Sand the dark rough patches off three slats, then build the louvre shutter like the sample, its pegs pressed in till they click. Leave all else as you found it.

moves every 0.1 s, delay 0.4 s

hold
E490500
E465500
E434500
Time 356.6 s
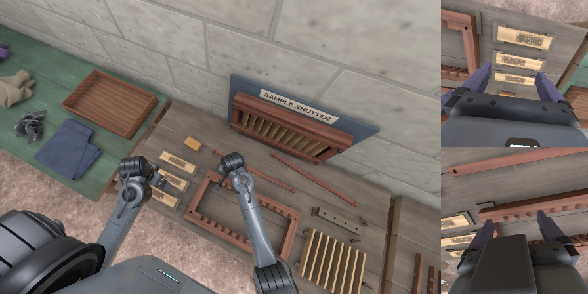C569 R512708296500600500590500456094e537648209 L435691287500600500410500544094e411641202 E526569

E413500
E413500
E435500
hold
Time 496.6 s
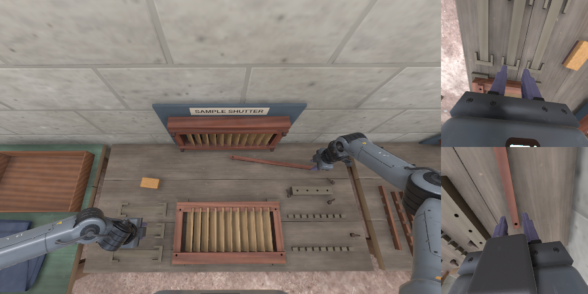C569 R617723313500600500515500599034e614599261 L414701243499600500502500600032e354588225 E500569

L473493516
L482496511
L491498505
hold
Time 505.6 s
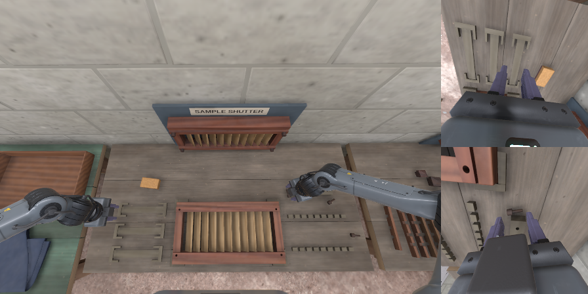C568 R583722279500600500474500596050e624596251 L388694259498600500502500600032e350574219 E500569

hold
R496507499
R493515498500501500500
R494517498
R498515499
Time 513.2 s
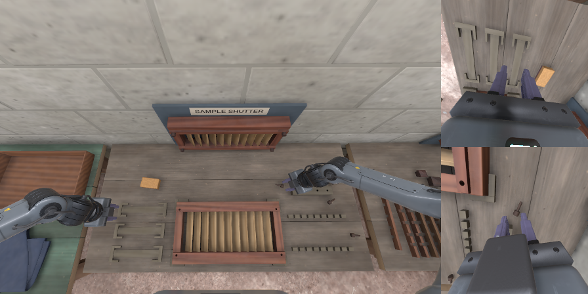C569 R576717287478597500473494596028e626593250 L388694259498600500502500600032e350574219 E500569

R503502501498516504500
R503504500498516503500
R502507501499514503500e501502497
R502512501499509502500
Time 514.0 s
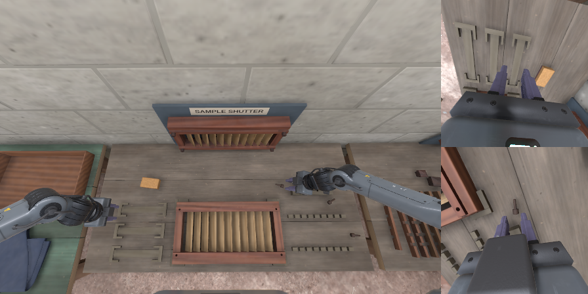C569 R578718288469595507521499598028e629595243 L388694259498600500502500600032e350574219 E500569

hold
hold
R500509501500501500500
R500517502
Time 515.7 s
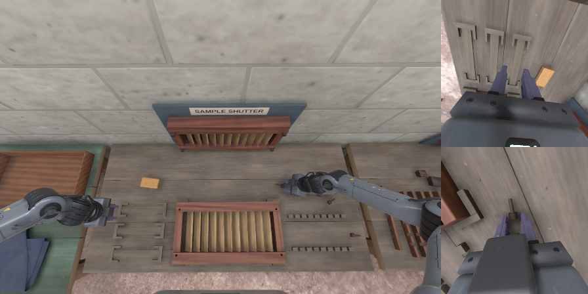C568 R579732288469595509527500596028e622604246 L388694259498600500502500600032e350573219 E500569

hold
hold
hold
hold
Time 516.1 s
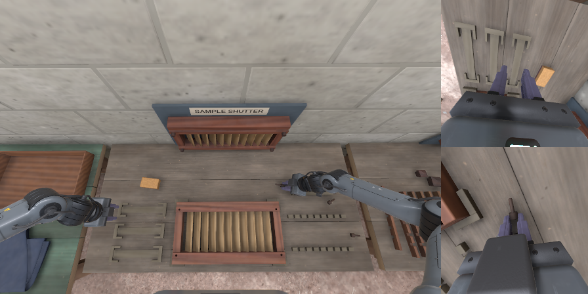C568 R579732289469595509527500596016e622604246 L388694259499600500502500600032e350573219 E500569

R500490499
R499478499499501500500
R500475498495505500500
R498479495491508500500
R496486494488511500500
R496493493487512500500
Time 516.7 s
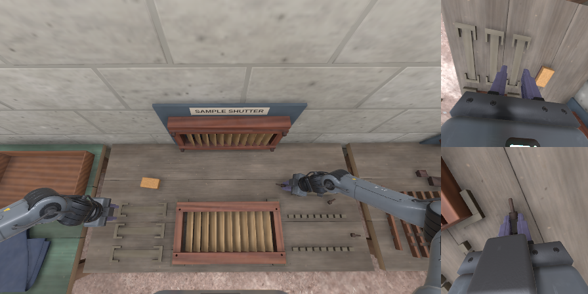C568 R579729288469595509527500596016e623603246 L387693259498600500502500600032e350573219 E500569

R496495493487512500500e494499510
R497495492486512500500
R497495493486512500500
R496495493487512500500
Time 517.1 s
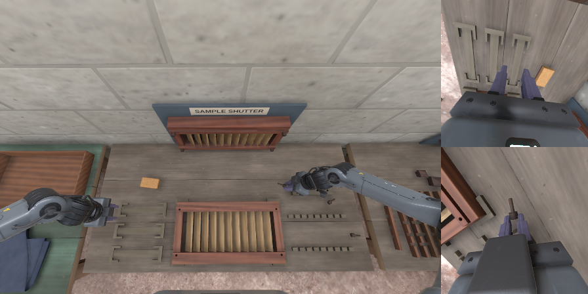C569 R578722286469595501538511592016e626598245 L388694259498600500502500600032e350573219 E500569

R496495493487512500500
R496495493487512500500
R496495493487513500500
R496495492486513500500
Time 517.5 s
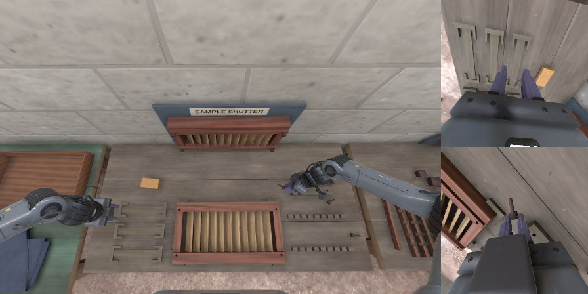C568 R576720283468594487555529579016e624599249 L388694259498600500502500600032e350574219 E500569

R496494493486512500500
R496494494487512500500
R496494494487512500500
R495495493487512500500
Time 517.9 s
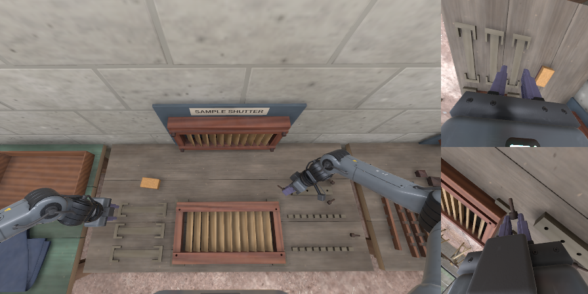C568 R574717279463589474570545556016e622600251 L388694259498600500502500600032e350574219 E500569

R495494494487512500500
R496494493487512501500
R496494493487512501500
R495494494487512500500
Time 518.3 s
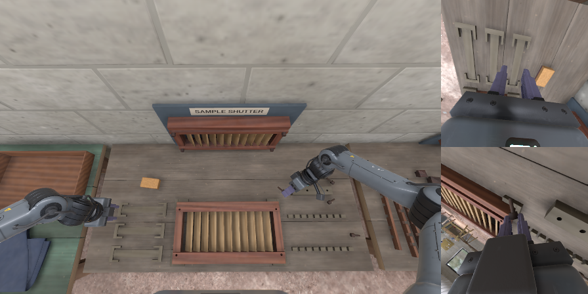C569 R573715277458584465577553535016e619602253 L388694259498600500502500600032e350574219 E500569

R495494495486512500500
R495494494486512500500
R495494494487513500500
R496494494487513500500
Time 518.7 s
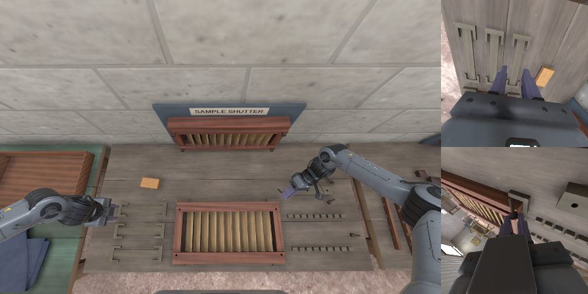C569 R571712274449574457581559505016e617604254 L388694259498600500502500600032e350574219 E500569

R496494495487512500500
R495494496487512500500e499500501
R495494495487512500500e501498501
R496493495487512500500e502500498
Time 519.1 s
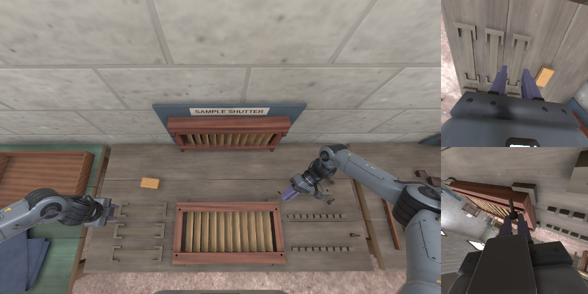C568 R568709271440565453579557477016e614607255 L388694259498600500502500600032e350574219 E500569

R495494495487512500500e502499496
R495494495487513500500e504501495
R496493496487513500500
R496494495487512500500
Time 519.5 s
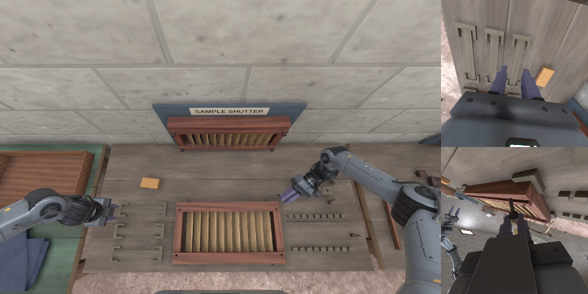C568 R566706269431555453572549452016e614608255 L388694259498600500502500600032e350574219 E500569

R495494496487512500500
R495494496487512500500
R496494496487513501500
R496494497487513501500
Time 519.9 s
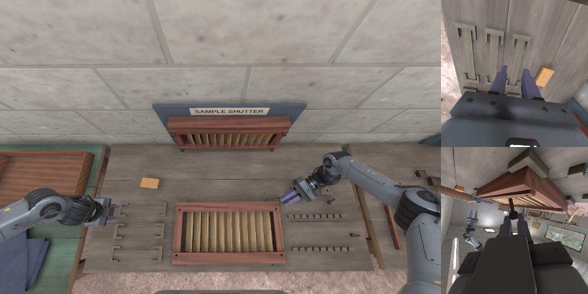C568 R564703267422546457560537430016e615608253 L388694259498600500502500600032e350574219 E500569

R496494497487512500500
R495495497487512500500
R496500497488512500500
R497507497490510500500
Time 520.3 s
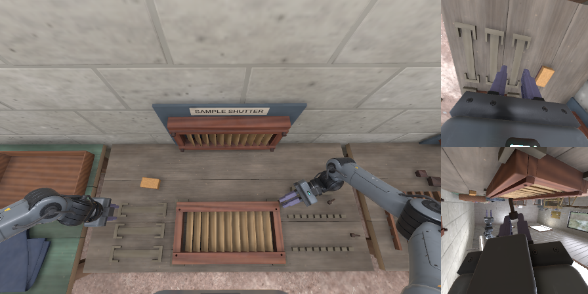C568 R562701265414537465545521413016e617611247 L388694259498600500502500600032e350574219 E500569

R498514498494506500500
R499517500
R500511501
hold
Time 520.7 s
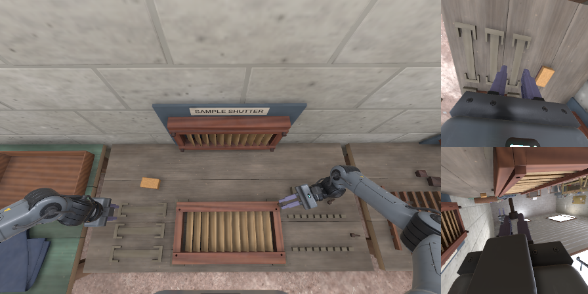C569 R560699264409532473530505405016e620613240 L388694259499600500502500600032e350574219 E500569

hold
hold
hold
R500502496
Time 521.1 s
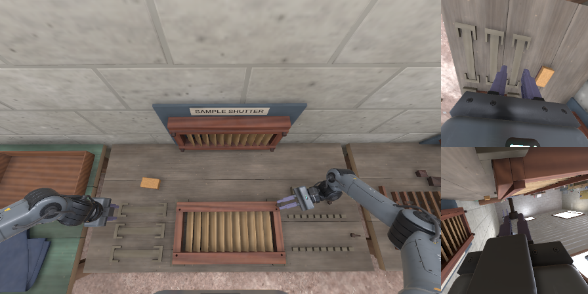C568 R560705264408530476525500403016e615617241 L387694259498600500502500600032e350574219 E500569

R501503492
R502504491
R502505492
R501506495
R500507498
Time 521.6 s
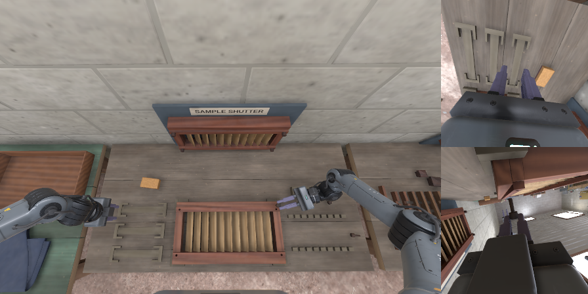C568 R560705263408530476525500403016e616617241 L388694259498600500502500600032e350574219 E500569

R500507501
R501507501
R500507500
R500508500
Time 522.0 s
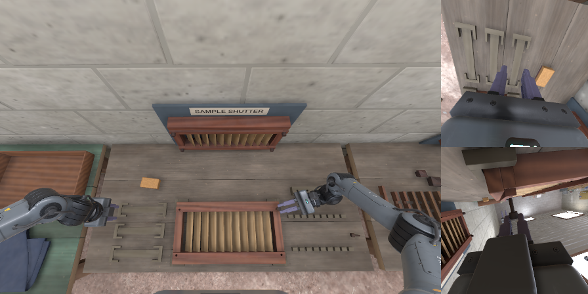C568 R561707260408530476525500403016e615618240 L388694259498600500502500600032e350574219 E500569

R500509499
R500510500
R501510500
R501511499
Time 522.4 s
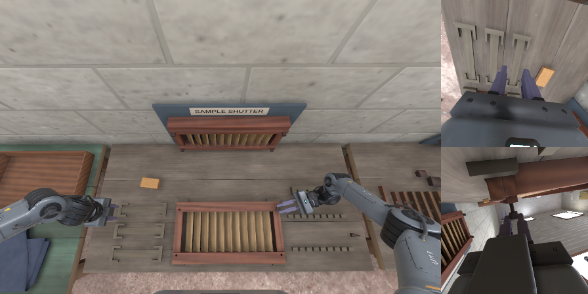C568 R561710260408530476525501403016e612620242 L388694259498600500502500600032e350574219 E500569

R501511499
R501510499
R501509499500500498500
hold
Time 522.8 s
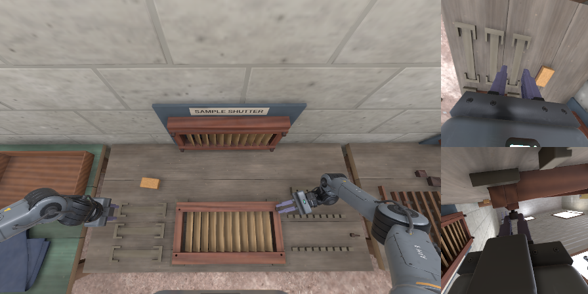C568 R561714260407529476525500403016e608622246 L388694259498600500502500600032e350574219 E500569

hold
R501504499
R501503499501500498513
hold
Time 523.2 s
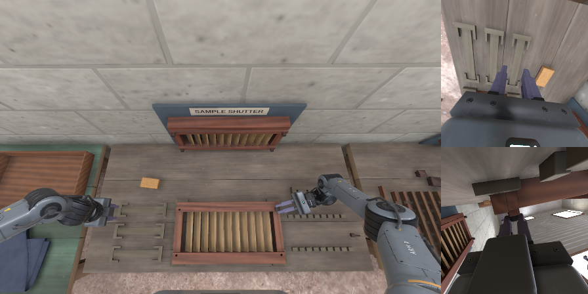C568 R561716260407528476525500403016e604623247 L388694259498600500502500600032e350574219 E500569

hold
hold
hold
R500501500
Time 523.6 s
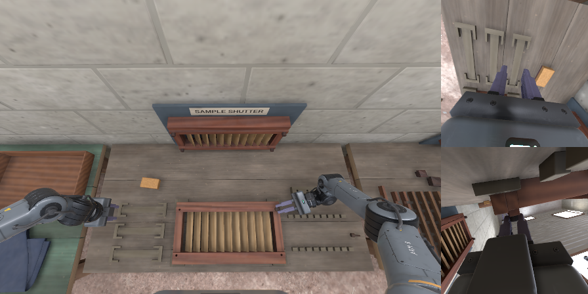C568 R561716260407529476525500403016e605623247 L388694259498600500502500600032e350574219 E500569

R501498501
R506490502500500499500
R512483502500500498500
R521487502503499492500
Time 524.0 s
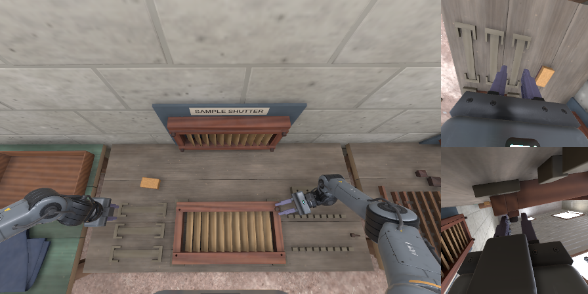C568 R561716260408530476525500403029e605623247 L388694259498600500502500600032e350574219 E500569

R527495502505498487500e534479477
R530501502506498484500
R529504504507498483500
R528505504507498483500
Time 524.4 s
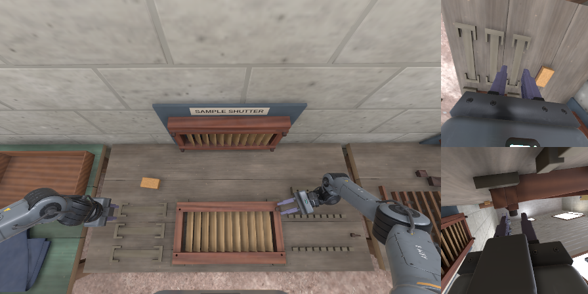C568 R564712261408531476525500403029e610620245 L388694259498600500502500600032e350573219 E500569

R528506503506498484500
R528506503506498484500
R529505503507498483500
R529504503507498483500
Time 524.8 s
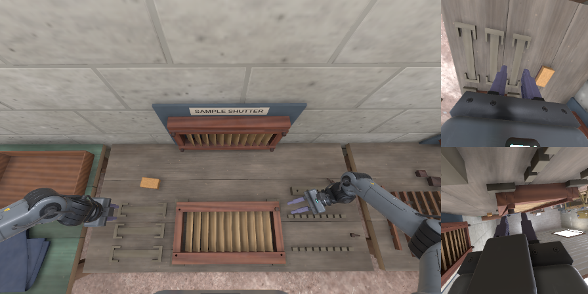C569 R576712261419554477528502404029e623611234 L388694259499600500502500600032e350573219 E500569

R529504503506498483500
R529504503506498483500
R530504503506497484500
R530504503506498484500
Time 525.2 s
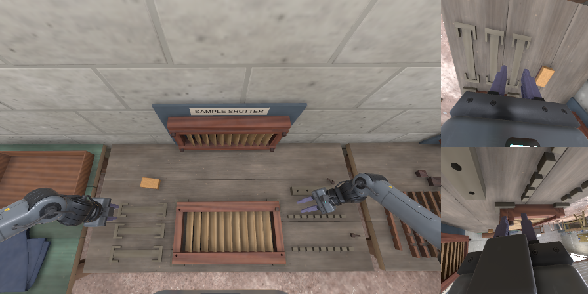C568 R589714263436575481532504405029e630603228 L387694259498600500502500600032e350573219 E500569

R529503503507498483500
R529503503507498483500
R530503504507498483500
R530502503506498483500
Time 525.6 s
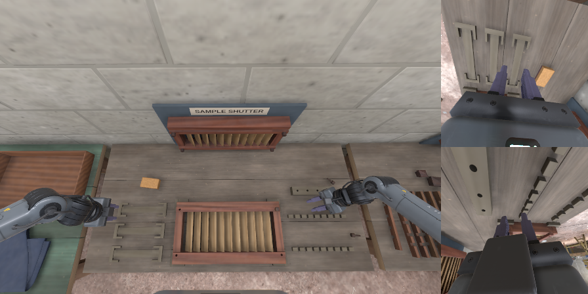C568 R601716264456589486536503407029e634597224 L388694259498600500502500600032e350573219 E500569

R530502503506498484500
R529503504506498484500
R527505503506498485500
R517511502504498490500e498504502
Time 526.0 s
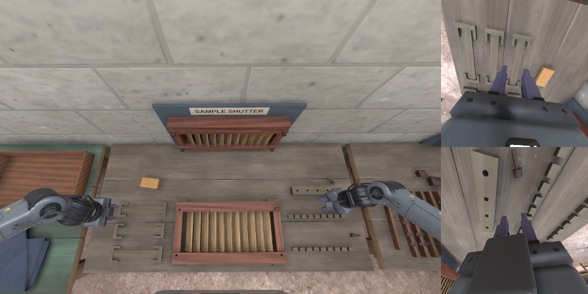C569 R616717265484599496540503408029e637592221 L388694259498600500502500600032e350573219 E500569

R508515501502499495500
R502511502
hold
hold
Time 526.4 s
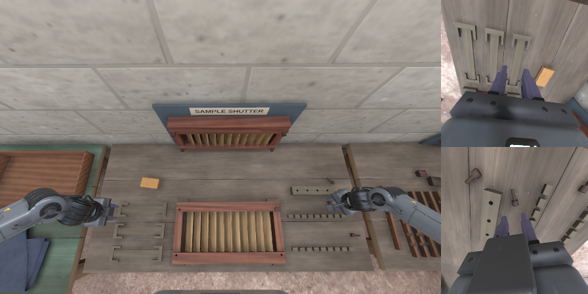C568 R627718267505600503543500410029e637591219 L388694259498600500502500600032e350573219 E500569

hold
hold
R500509499500499500500
R500518498500497500500
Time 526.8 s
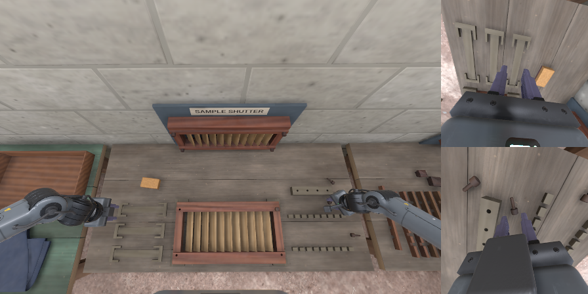C568 R631724267512599506544500410029e636594220 L387694259498600500502500600032e350574219 E500569

R498519498
R499515499
R500513500
R500511500
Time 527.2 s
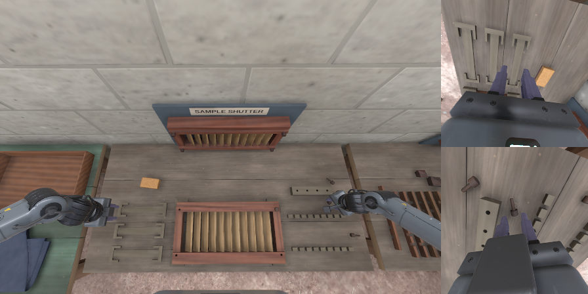C568 R631726267512599506545500411029e636595220 L388694259498600500502500600032e350574219 E500569

hold
R500502500
hold
R500502500500500499471
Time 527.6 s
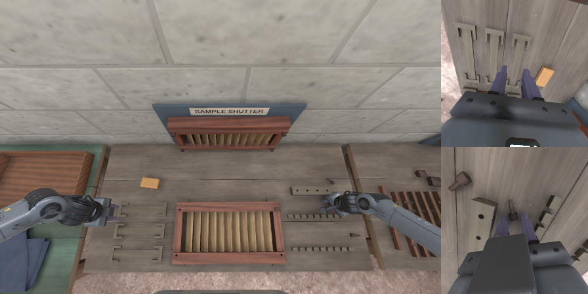C568 R630733266512599506547500412029e633600221 L388694259498600500502500600032e350574219 E500569

hold
hold
R500502500500500500500
hold
hold
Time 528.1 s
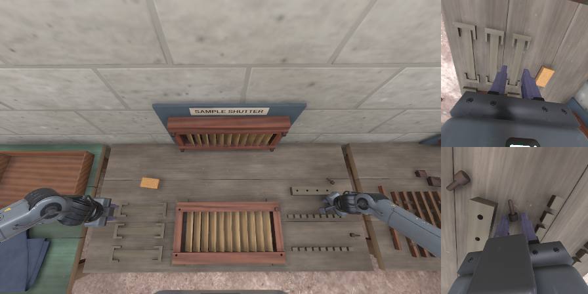C568 R630733266512599506547500412029e633601222 L388694259498600500502500600032e350574219 E500569

hold
hold
R501490498
R499479497500500501500
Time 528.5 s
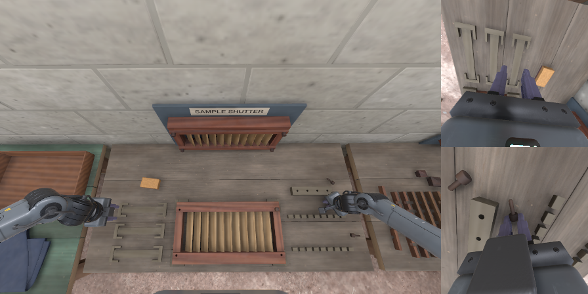C568 R630733267512599507547500412016e633601222 L388694259498600500502500600032e350574219 E500569

R492474494498500506500
R481477487495501511500
R475484483494502514500
R472490480493502516500
R471492480493502517500
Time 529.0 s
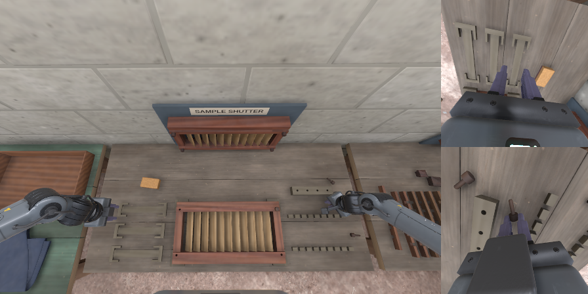C569 R630727266511599506547500412016e635597220 L388694259499600500502500600032e350574219 E500569

R471492480493502517500
R471491480493502517500
R472491480493502517500
R472491480493502517500
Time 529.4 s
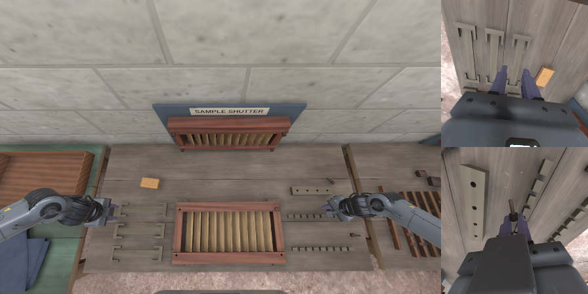C569 R618721258489599497544502410016e637591218 L388694259498600500502500600032e350574219 E500569

R472491480494502517500
R472490481494502516500
R472490481493502516500
R472490481493502517500e498505502
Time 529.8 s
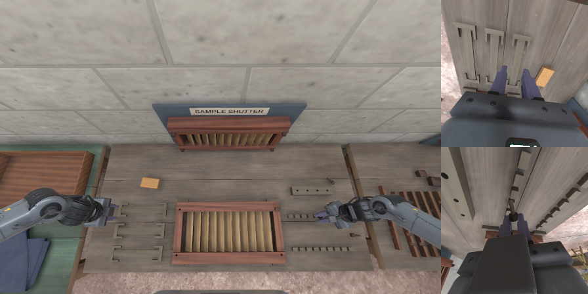C568 R605717249463592488540504409016e638590217 L388694259498600500502500600032e350574219 E500569

R473490481493502517500
R473489481493502516500
R472489480493502516500
R473489480494502517500
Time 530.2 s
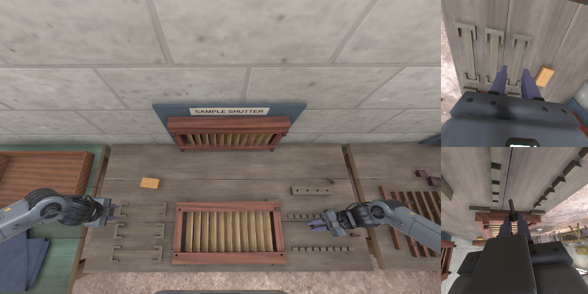C569 R592712241441578481536505407016e638591216 L388694259498600500502500600032e350574219 E500569

R473489481494502517500
R474489482493502516500
R474489482493502516500
R474488482493502517500
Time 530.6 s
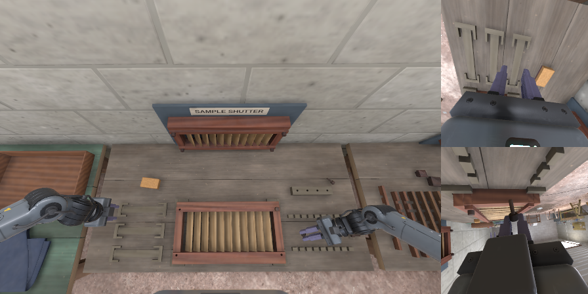C568 R580707232422559476532504405016e636594216 L388694259498600500502500600032e350574219 E500569

R474489481493502517500
R477495483494502515500
R480502486495501513500
R488511492497500508500
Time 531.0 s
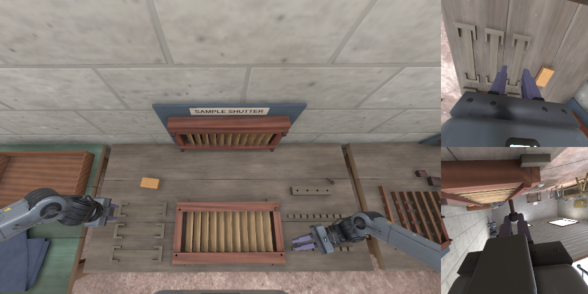C568 R568702224410535475528502404016e633601216 L388694259498600500502500600032e350574219 E500569

R496516498
R500511500
hold
hold
